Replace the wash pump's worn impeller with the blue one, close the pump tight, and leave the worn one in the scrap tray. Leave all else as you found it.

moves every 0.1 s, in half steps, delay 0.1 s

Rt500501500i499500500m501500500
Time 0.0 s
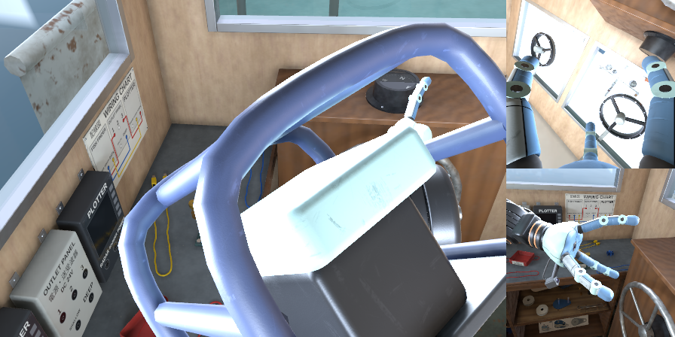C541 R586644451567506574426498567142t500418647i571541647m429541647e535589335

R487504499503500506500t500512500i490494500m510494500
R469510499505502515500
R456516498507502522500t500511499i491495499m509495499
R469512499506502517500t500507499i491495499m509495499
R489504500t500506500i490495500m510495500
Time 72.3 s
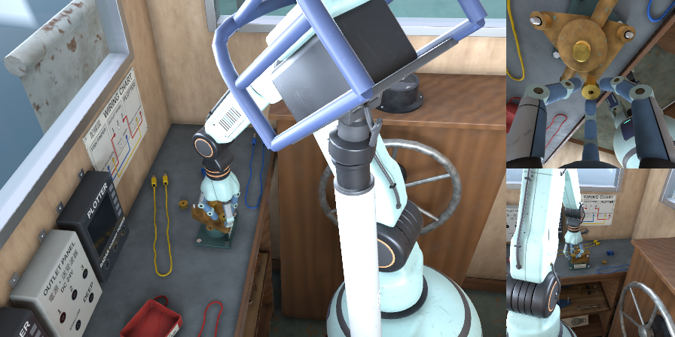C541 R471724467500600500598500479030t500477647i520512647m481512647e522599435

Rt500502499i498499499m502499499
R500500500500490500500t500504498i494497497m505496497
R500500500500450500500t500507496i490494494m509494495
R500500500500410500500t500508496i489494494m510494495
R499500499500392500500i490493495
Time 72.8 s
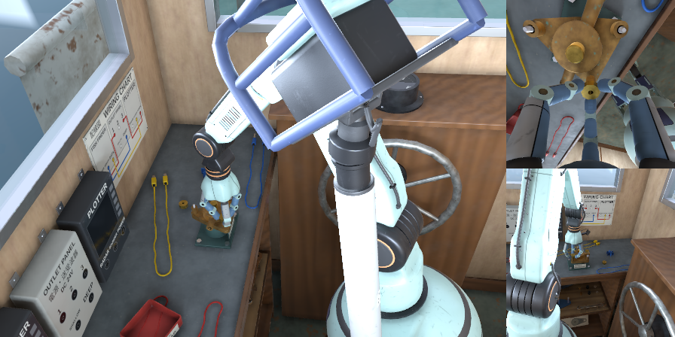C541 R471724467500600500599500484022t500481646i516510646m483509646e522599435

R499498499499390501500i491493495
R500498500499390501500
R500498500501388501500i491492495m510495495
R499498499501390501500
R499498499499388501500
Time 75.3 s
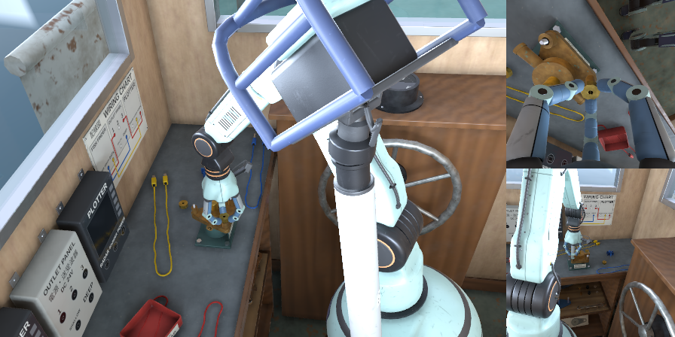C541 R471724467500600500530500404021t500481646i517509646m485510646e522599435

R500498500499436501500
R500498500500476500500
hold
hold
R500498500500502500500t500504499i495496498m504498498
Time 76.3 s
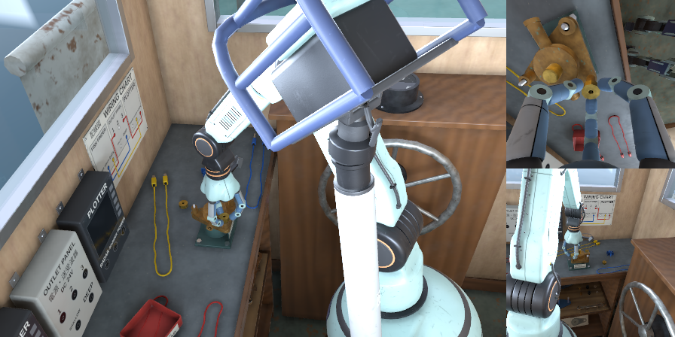C541 R471724467500600500544500410026t500479646i519510646m483511646e522599435

R500500500499610499500t500498500
R500500500500612497500t500498501i501501500m498501501
R500500500501612499500i501501500
R500500500500612500500
R500500500500612500500m499500500
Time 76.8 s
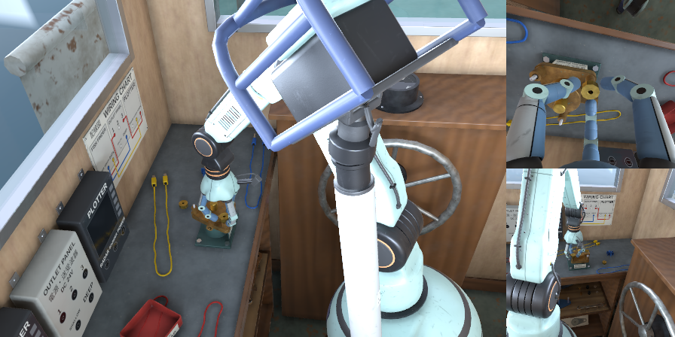C541 R471724467500600500445500416033t500475647i522512646m479513646e522599435

R500500500499612499500m499500500
R500500500499610499500
R500500500499612499500
R500500500500610500500
R500500500501610499500
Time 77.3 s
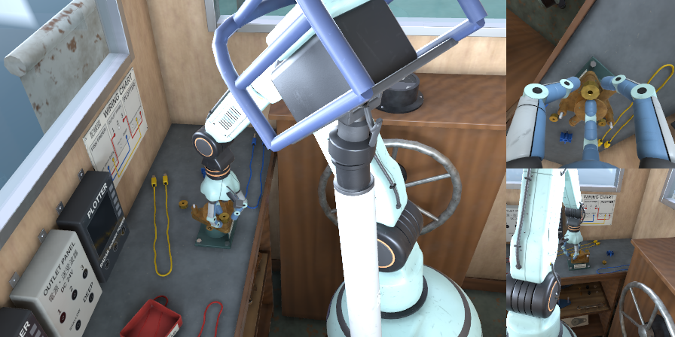C541 R471724467500600500400500506035t500475647i522512646m478513647e522599435

R500500500499610499500
R500500500499612499500
R500500500500612500500
R500500500500610500500
R500500500500610500500
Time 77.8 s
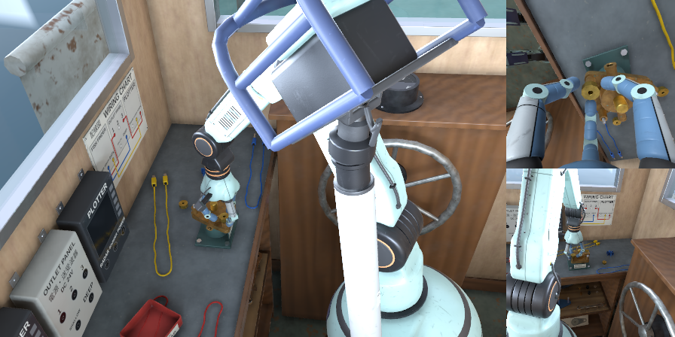C541 R471724467500600500454500589035t500475647i522512646m478513647e522599435

R500500500499612499500
R500500500499612499500
R500500500500612497500
R500500500501610499500
R500500500500610500500t500501500i499500500m501499500
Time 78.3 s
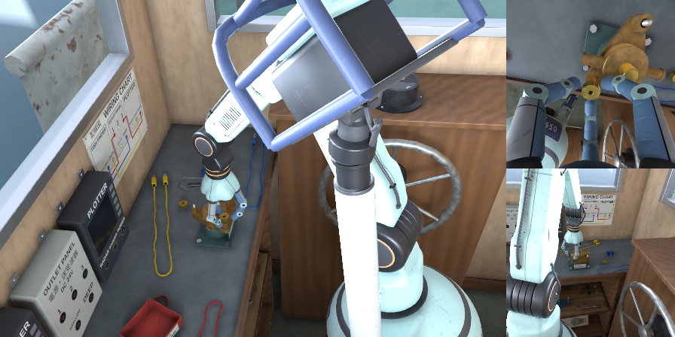C541 R471724467500600500554500584035t500475647i522512646m478513647e522599435

R501500499500612500500t500505498i495498498m505497498
R500500500499610499500t500501500i499500500m501500500
R500500500500612497500
R500500500501604499500t500503501i498499501m503499501
R500500500500564500500
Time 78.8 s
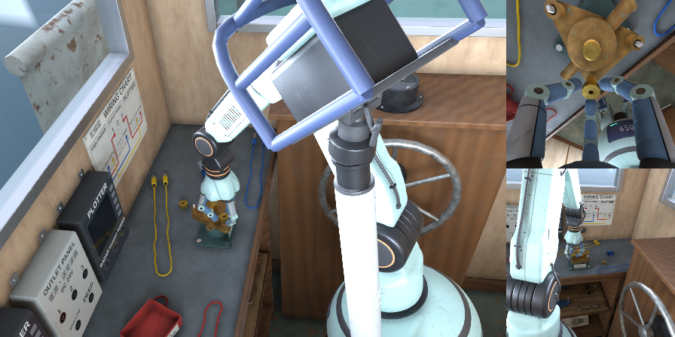C541 R471724467500600500600500497030t500477646i520512646m480512646e522599435

Rt500505500i496498500m504497500
R500500500500500500500t500504500i496497500m504497500
R500500500500490500500t500503499i498499499m502498499
R500500500500452500500t500505497i494496497m506496497
R500500500500412500500t500506497i493495496m508496496
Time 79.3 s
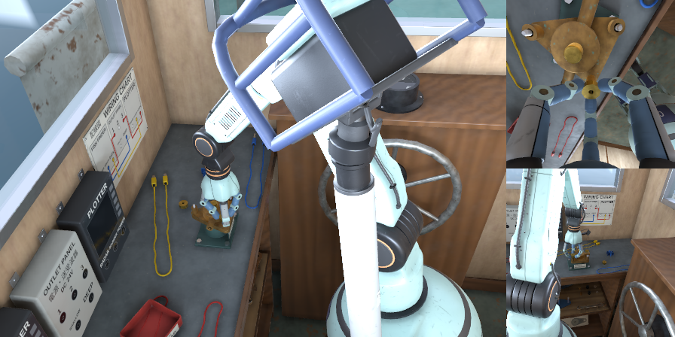C541 R471724467500600500596500472023t500481647i517510647m483510647e522599435

R500500500501392501500t500507497i492494496m510496496
R500500500501388501500t500508497i492494496m510496495
R500500500501388501500t500509497i491493496m511496495
R500500500499388501500i490493495m512495494
R500498500499388501500i490492495
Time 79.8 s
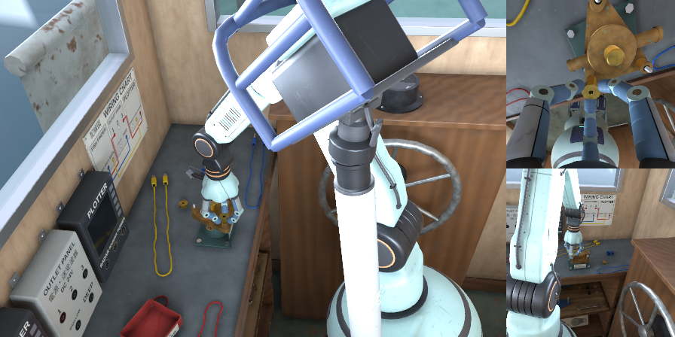C541 R471724466500600501580500561021t500482646i516510646m484509646e522599435

R499500501500388500500
R499500501501390501500t500508496
R499500501501390501500
R499500499500390500500m512496495
R499500499500388500500
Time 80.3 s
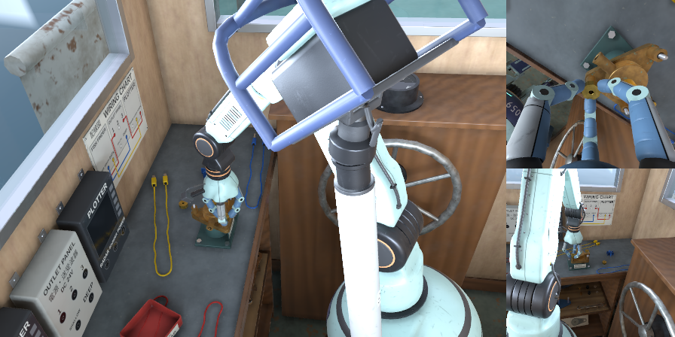C541 R472724467500600500489500599021t500482646i516510646m484508646e522599435

R497498500499388501500
R499498499499390501500
R499500499500390500500i491492495m513496494
R499500499501388501500
R499500499500390503500
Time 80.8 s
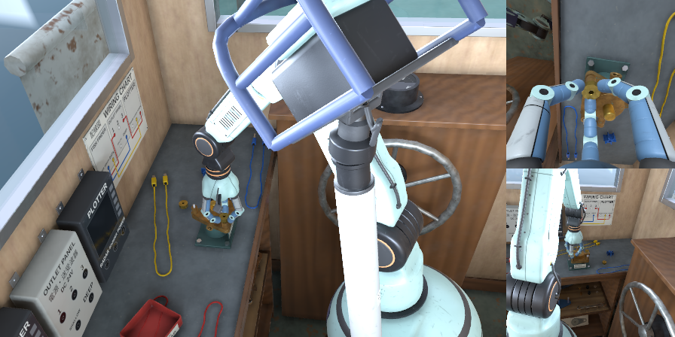C541 R472724467500600500408500540021t500482646i516510646m484509646e522599435

R499500499499388501500
R500500497500388500500
R500500497500388500500m513497495
R500500497500390500500
R500500497501390501500
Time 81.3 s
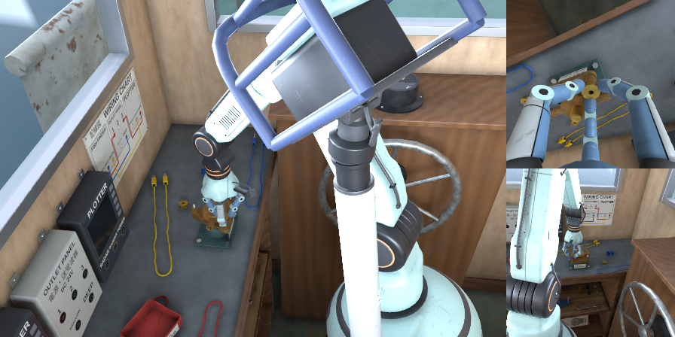C541 R471724467500600500419500442021t500482646i516510646m484509646e522599435

R500500497501388501500
R501500499500388500500
R501500499500390500500
R501500499500390500500
R501500499500388500500
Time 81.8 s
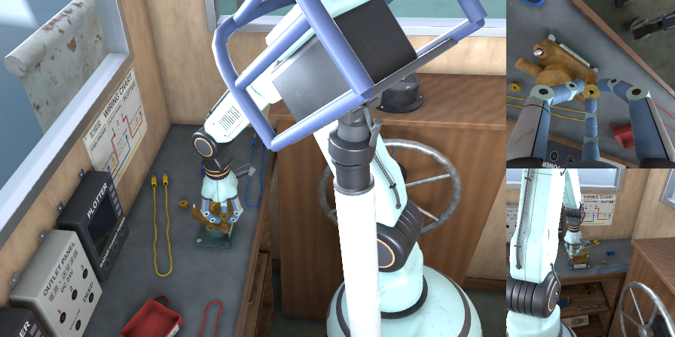C541 R471724467500600500509500400021t500482646i517509646m485509646e522599435

R501500499499396501500
R501500499499434501500
hold
hold
hold
